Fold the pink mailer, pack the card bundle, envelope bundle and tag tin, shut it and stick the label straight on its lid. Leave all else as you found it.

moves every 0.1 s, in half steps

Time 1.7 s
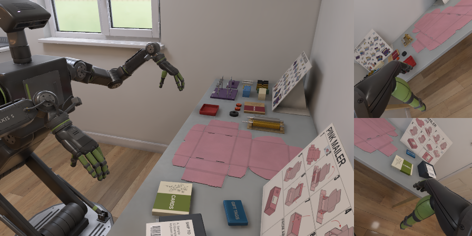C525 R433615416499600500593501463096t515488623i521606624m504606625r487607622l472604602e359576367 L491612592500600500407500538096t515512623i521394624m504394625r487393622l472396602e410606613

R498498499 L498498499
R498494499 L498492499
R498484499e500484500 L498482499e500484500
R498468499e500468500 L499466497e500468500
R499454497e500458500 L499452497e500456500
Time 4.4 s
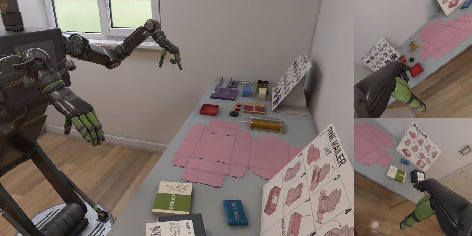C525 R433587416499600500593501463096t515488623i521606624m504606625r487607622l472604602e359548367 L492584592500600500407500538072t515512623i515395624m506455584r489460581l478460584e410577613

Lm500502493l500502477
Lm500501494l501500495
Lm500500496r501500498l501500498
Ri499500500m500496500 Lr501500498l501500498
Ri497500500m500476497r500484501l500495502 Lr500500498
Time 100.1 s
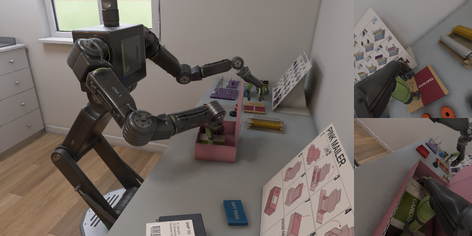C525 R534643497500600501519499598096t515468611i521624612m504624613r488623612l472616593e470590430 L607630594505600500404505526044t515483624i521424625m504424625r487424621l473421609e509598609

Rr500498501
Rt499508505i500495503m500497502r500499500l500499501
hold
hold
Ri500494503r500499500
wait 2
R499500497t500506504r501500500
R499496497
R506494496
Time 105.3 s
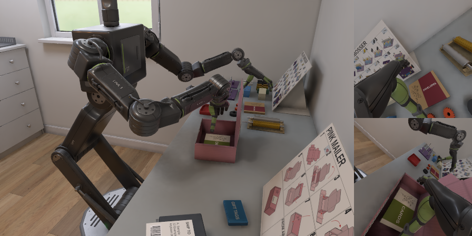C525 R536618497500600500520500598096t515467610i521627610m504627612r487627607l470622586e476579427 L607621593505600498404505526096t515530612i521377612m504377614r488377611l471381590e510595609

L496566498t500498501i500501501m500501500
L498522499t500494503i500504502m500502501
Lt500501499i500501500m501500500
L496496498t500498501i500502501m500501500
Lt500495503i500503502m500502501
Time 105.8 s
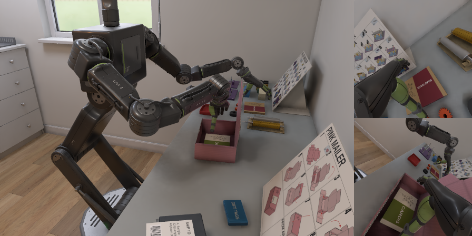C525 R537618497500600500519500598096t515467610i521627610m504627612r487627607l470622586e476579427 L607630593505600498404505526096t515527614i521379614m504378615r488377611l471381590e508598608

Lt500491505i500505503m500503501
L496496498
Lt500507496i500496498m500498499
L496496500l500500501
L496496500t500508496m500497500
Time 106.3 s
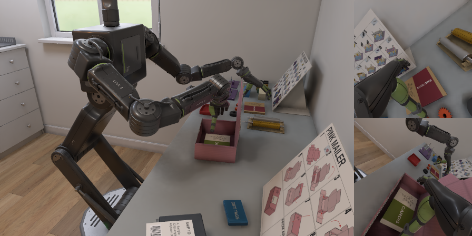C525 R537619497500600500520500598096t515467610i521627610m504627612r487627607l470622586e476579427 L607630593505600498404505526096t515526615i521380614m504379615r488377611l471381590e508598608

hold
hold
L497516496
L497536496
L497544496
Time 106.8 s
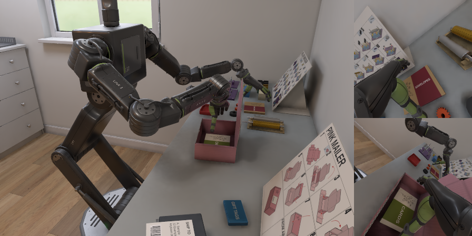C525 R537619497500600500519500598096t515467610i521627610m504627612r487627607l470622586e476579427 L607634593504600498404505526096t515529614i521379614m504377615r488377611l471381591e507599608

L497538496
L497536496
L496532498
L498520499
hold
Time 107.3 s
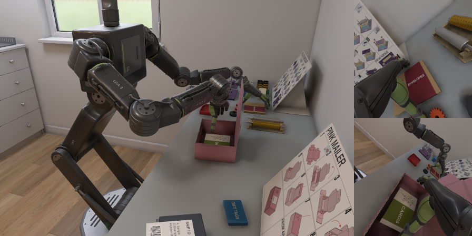C525 R537619497500600500519500598096t515467610i521627610m504627612r487627607l470622586e476579427 L606643592504600498404505526096t515529614i521379614m504377615r488377611l471381591e506601606

L498496499
hold
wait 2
Lt500493505i500511508m500513509r500512508l501511509
Lt500488507m500513508
Li500512508m500514508r500512508l501511508
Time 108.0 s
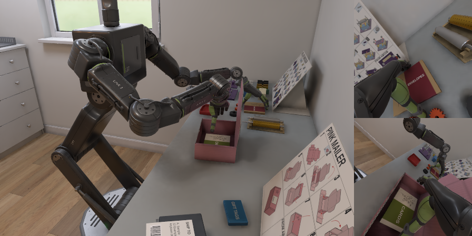C525 R537619497500600500520500598096t515467610i521627610m504627612r487627607l470622586e476579427 L607643592505600498404505526096t515523618i521386620m504387622r488385617l472390598e506601606

Li500513505m500514503r500511505l500510506
Li500508504m500506502r500511503l500504503
Li500501500m500499500r500506501l500503502
Lt500497500i500501501m500498500r500501500
Lt499489503i500506502m500502501r500502500
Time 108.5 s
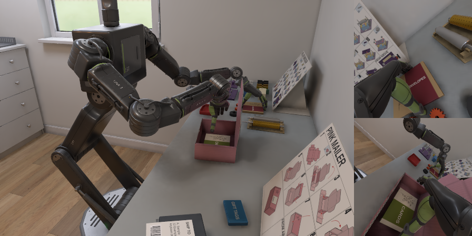C525 R537619497500600500519500598096t515467610i521627610m504627612r487627607l470622586e476579427 L607643592505600498404505526096t516519620i521393624m504394625r487395621l472398604e506601606

Lt499484504i500510503m500505501r500504501
hold
Lt499483504i500514504m500509501r500505501l500503502
Lt499482503
hold
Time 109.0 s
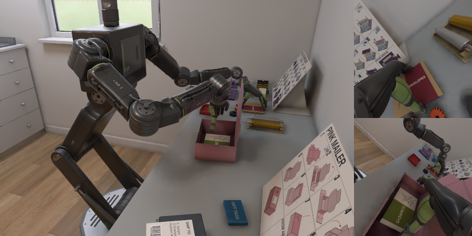C525 R537618497500600500519500598096t515467610i521627610m504627612r487627607l470622586e476579427 L607643592504600498404505526096t516516621i521394624m504395625r487395621l472400605e507601606

hold
R496468487501508498500t500507506i500487510m500487509r500489509l502494507 L498492499
R492444471501516498500t500513509 L498482499
R485456445500524500500i500485509m500487508r500488509l502493507 L496464498t497483503r501506502
R477484426502528501500i500484507m500488506r500487507l501490509 L496446498
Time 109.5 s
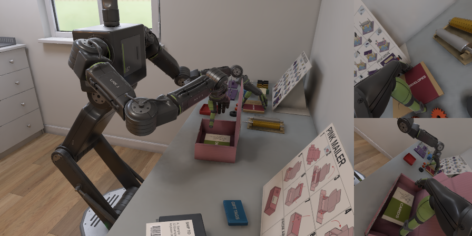C525 R535611491501600500530500595096t515477618i521614620m504614621r487616616l472616593e472577422 L607640592504600498404505526096t517515621i521393624m504394625r487394621l472401605e507600607

R475496416502530501500t500503501i500486505m500489504r500487505l500489508 L496412498t495484502m501510500
R476498414500530500500t500503501i500490503m500489503r500488503l500490507 L493384496
R478498415500530500500t500506503i500492501m500491501l500491506e436488454 L471380486
R479498418500532500500t500508504r500494500l500493505e436482457 L444400470500498500500
R477498417500532500500t500511504m500495500r500495500l500494503 L416440453
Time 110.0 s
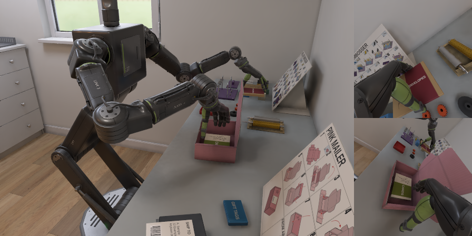C525 R530611468500600501556499583096t515485622i521596625m504598625r488600622l472601604e454574408 L601614589505600498403506525096t516515622i521393624m504394625r488394621l472401605e508597611

R478498415500530500500t500512502r500496500 L395476441499498502500
R478498415500530500500t500510501l500499501 L385496436
R479498416500530500500t500504500i500499500 L385500436t495485502m500510501r501506502e444546492
R484500416500530500500t500504501i500497500m500498500 L385502436499498502500
R491498415498532499500t500501500i501500500m500499500 L386502434
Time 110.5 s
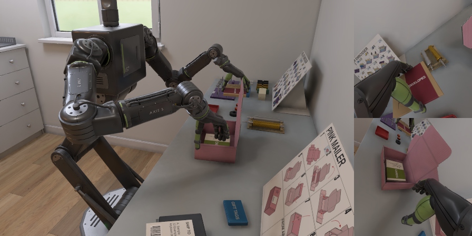C525 R525611445501600501577499564081t515498624i521594625m504595625r488596622l473596607e438570401 L572610573506600498403506524096t515515621i521393624m504394625r488394622l472401605e493608611

R500498415498532499500 L387502430
R511496416500532500500i500501500m500501500 L394504425
R521498419500532500500 L412506411499498502500
R530498421500532500500 L431510396t498485502r500505501
R536498424498530499500 L453512383
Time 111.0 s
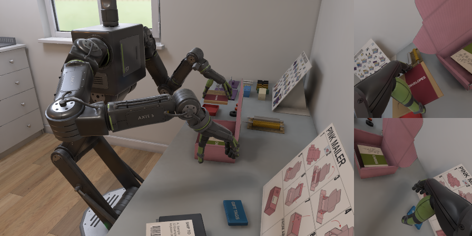C525 R529611423501600501593499537081t515499624i521595625m504595625r488596622l472596606e433567400 L547612550505600498403506522096t514515621i521394624m504395625r488394622l472401605e486616601

R537498427498530499500 L470512377500498500500
R537500427501532498500 L479512376
R535504430499530497500 L480512374499500502500t499485503r500506501e536492420
R529526443498528499500 L480512374499500502500e550476436
R520552461497524501500 L482512379500498500500e535478426
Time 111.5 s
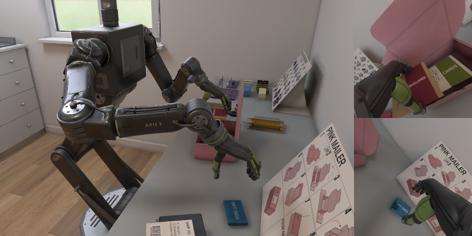C525 R540614403502600501599498510081t515499624i521595625m504595625r488596622l472596606e440569401 L541615515505600499402505521096t514516620i521395624m504395625r488395622l472401605e495615579

R510572480498516499500 L482514379e513486408
R501574494498510499500 L481512386497498501500e499488408
R496548503500506500500 L487504428t500483503i499512503
L494498477498500499500
hold
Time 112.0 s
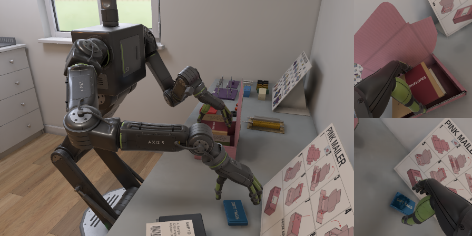C525 R541628400501600501600499501081t515499624i521595625m504595625r488596622l472596606e441574403 L538618492505600499402505520096t516516621i521395624m504396625r487395622l472401605e496612562

hold
hold
hold
R500498500 L499500502
L500500504t497484503r501505501
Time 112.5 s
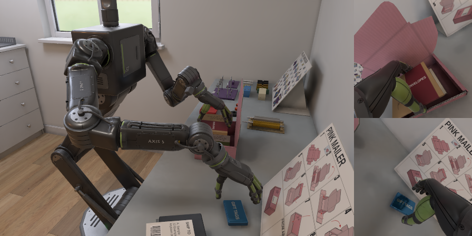C525 R541628400501600500600499501081t515499624i521595625m504595625r488596622l472596606e441574403 L538618493505600498402505520096t516516620i521395624m504396625r487395622l472401605e496612562

R500496504
hold
hold
hold
L518510491
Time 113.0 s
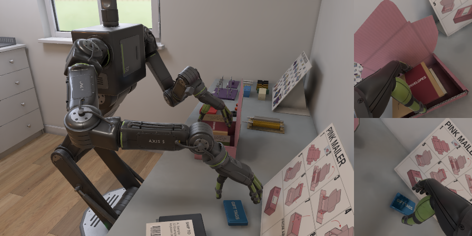C525 R541628401501600500600498501081t515499624i521595625m504595625r488596622l472596606e441574403 L538619493505600498402505520096t516516621i521394624m504395625r488395621l472401605e496612562

L531522482
L524530487
L508534497
L498540504t496484502r501507502
L496542503
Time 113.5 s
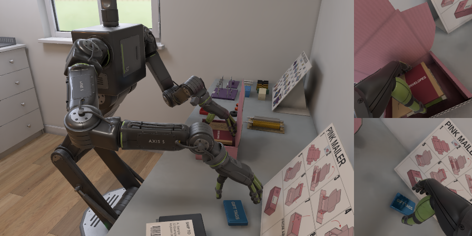C525 R541628401502600500600498501081t515499624i521595625m504595625r488596622l472596606e441574403 L543628490505600498402505520096t516516621i521394624m504395625r488395622l472401605e495613563

L496544503
L496542503
L496534503
L496524503
L498510504
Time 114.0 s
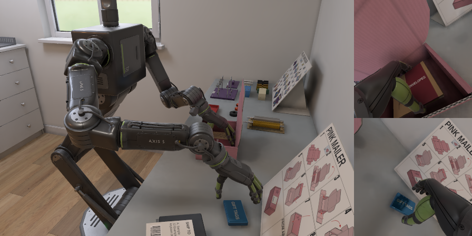C525 R541628401501600500600499501081t515499624i521595625m504595625r488596622l472596606e441574403 L542638490505600498402506520096t515516621i521394624m504395625r488395622l472401605e491616565

L498504504t496485503r501505501
hold
hold
L499498502500500500500
hold
Lt497483503i500510503m501507500
hold
L499498502500500500500
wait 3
Lt499485503r500506502
L498498504t499493502i500505502m500504501r500503501
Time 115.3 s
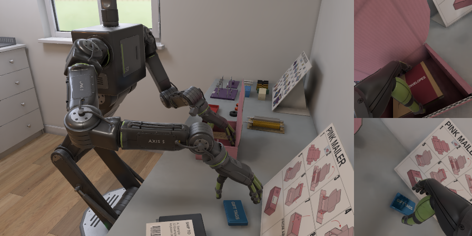C525 R541628401501600500600499501081t515499624i521595625m504595625r488596622l472596606e441574403 L542638490506600497402507520096t514516621i521394624m504395625r488395622l472401605e491616566

L496500503501500503500t500501500i500499500m500499500r500499500
L496502503t500502499i500497499m500497500r500497499l500498499
Lt500504497i500496498m500496498r500496498l500496498
L498500504502500501500t499503498i500496498m500496498r500496498
Lt500501499
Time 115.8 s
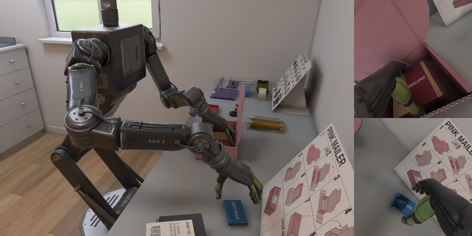C525 R541628401501600500600499501081t515499624i521595625m504595625r488596622l472596606e441574403 L542638490505600498402505520096t514521618i521392623m505392624r488390620l472398604e491616566

Lt500498501i500496498
Li500495497m500496499
L499496502i500495497
L499492502i500495496
L499482502i500495496m500497499
L499472502i500499499
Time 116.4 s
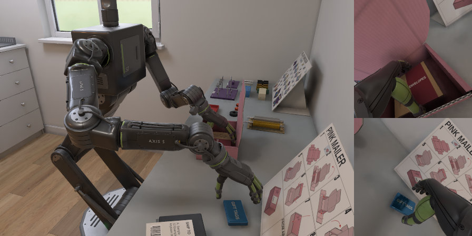C525 R541628401501600500600499501081t515499624i521595625m504595625r488596622l472596606e441574403 L542636490505600499402505519096t514519619i521387620m505389623r488389620l472398603e491615565

L499460502i500501501m500498499
L499446502
L499434502
L499430502
L499444502m499500500e526480484
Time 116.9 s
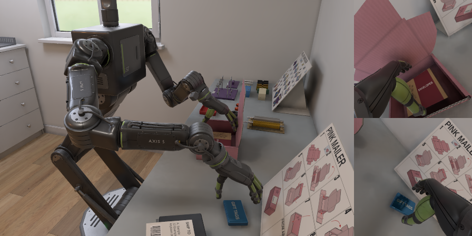C525 R541628401501600500600499501081t515499624i521595625m504595625r488596622l472596606e441574403 L542621490505600498402505519096t514519619i521388621m504388622r488389620l472398603e495612561

L499466502m500501500e525484495
L499484502i500498499m500498499r500497498l500495497e516490499
Lm500498499l500493495
L498498504t501501500i500499499l500493495
Ll500496497
Lm500499499l499496497
hold
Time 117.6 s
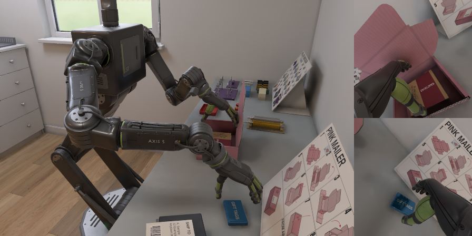C525 R541628401501600500600499501081t515499624i521595625m504595625r488596622l472596606e441574403 L542618490505600498402505520096t515519619i521387620m504387621r488386618l473392600e498610560

R499502502 Ll499496497
R498518504
R496536503
R496542503498498499500
R498540504
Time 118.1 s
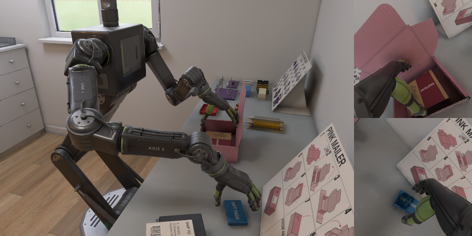C525 R541636401502600500600498502081t515499624i521595625m504595625r488596622l472596606e441577405 L542618490505600498402505520096t515519619i521387620m504387621r488386618l472390599e498610560

R499536502
R499532502500500500500
R499518502 Lm499498500
hold
hold
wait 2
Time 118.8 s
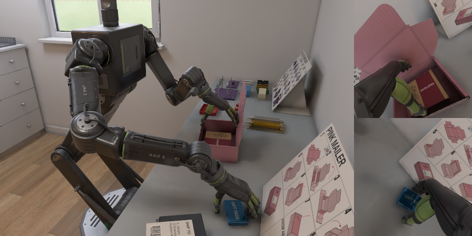C525 R541642401502600500600498502081t515499624i521595625m504595625r488596622l472596606e442579406 L542618490505600498402505520096t515519619i521387620m504386621r488386618l472390599e498610560

hold
R498496504
Lm500500499
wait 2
Rt500502500i500498500m500499500r500499500l500502499
Rt500512500i500488500m500488500r500488500l500493503 Lm501500500
Rt500512500i500488500l500493503
Rt500512500i500488500m500488500r500488500l500492503 Lm501500501
Rt500511500i500488500m500488500r500488500l500488501
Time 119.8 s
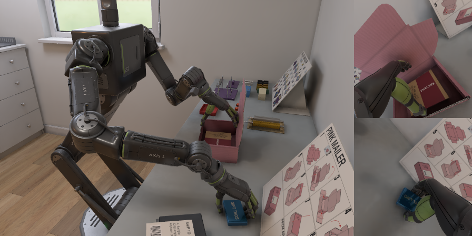C525 R541642401502600500600498502057t515511624i521582625m504583625r488584622l472590609e442579406 L542618490505600498402505519096t515519619i521387620m505387621r488386618l472390599e498610560

Rt500510500i500493500m500490500r500489500l500489500
Rt500504500i500500499m500502500r500499500 Lm499500500
Rt500512498i500498499m500503499r500499500
Rt500519497i500495499m500500498
Rt500516498i500493500m500497499r500498499
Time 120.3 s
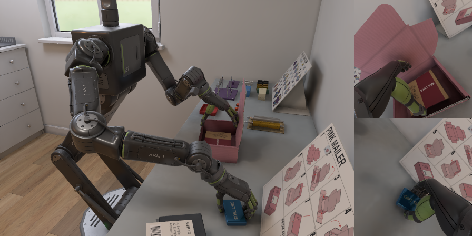C525 R541642401502600500600498502052t516514624i521580625m504581625r487580622l473579609e442579406 L542618490505600498402505520096t515519619i521387620m504386622r488386618l472390598e498610560

Rt499517497i500489499m500493499l500497500
Rt499517498i500488499
hold
hold
R498488504 L500492531497506501500
